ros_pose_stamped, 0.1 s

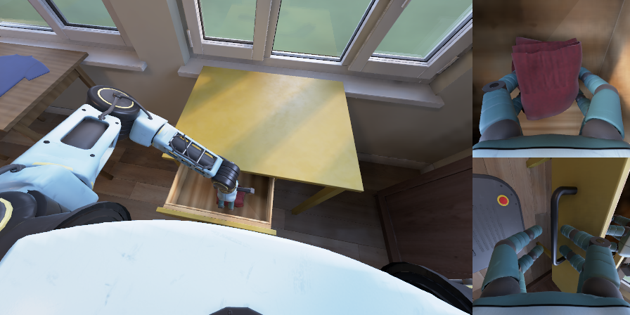R 126 90 629, 62 1 -79, 79 1 62, 26, tips 18 -21 131, 19 22 131, -19 21 131, -19 -21 131. L 281 74 610, 0 0 -100, -100 -1 0, 70, tips 19 44 133, 19 -42 133, -19 -42 133, -19 42 134. Base. Camera 115 13 1262, 47 9 -88, 19 -98 0
right_pose: {position: {x: 0.1261, y: 0.0901, z: 0.6286}, orientation: {x: 0.666, y: 0.671, z: 0.233, w: 0.229}}
right_gripper: {position: 0.0264}
right_thumb: {thumb_x: 0.0183, thumb_y: -0.0210, thumb_z: 0.1310}
right_index: {index_x: 0.0186, index_y: 0.0216, index_z: 0.1307}
right_middle: {middle_x: -0.0186, middle_y: 0.0211, middle_z: 0.1306}
right_ring: {ring_x: -0.0186, ring_y: -0.0211, ring_z: 0.1310}
left_pose: {position: {x: 0.2815, y: 0.0740, z: 0.6102}, orientation: {x: -0.710, y: 0.704, z: -0.001, w: 0.001}}
left_gripper: {position: 0.0705}
left_thumb: {thumb_x: 0.0186, thumb_y: 0.0445, thumb_z: 0.1331}
left_index: {index_x: 0.0186, index_y: -0.0422, index_z: 0.1331}
left_middle: {middle_x: -0.0186, middle_y: -0.0417, middle_z: 0.1332}
left_ring: {ring_x: -0.0186, ring_y: 0.0422, ring_z: 0.1336}
base: {forward: 0.0000, left: 0.0000, turn_left: 0.000}

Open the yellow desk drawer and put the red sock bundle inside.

right_pose: {position: {x: 0.1260, y: 0.0901, z: 0.6287}, orientation: {x: 0.666, y: 0.671, z: 0.233, w: 0.229}}
right_thumb: {thumb_x: 0.0183, thumb_y: -0.0216, thumb_z: 0.1308}
right_index: {index_x: 0.0186, index_y: 0.0212, index_z: 0.1306}
right_middle: {middle_x: -0.0186, middle_y: 0.0210, middle_z: 0.1306}
right_ring: {ring_x: -0.0186, ring_y: -0.0216, ring_z: 0.1310}
left_pose: {position: {x: 0.2814, y: 0.0733, z: 0.6297}, orientation: {x: -0.710, y: 0.704, z: -0.001, w: 0.000}}
left_gripper: {position: 0.1047}
left_thumb: {thumb_x: 0.0186, thumb_y: 0.0585, thumb_z: 0.1301}
left_index: {index_x: 0.0186, index_y: -0.0622, index_z: 0.1292}
left_middle: {middle_x: -0.0186, middle_y: -0.0647, middle_z: 0.1282}
left_ring: {ring_x: -0.0186, ring_y: 0.0549, ring_z: 0.1314}
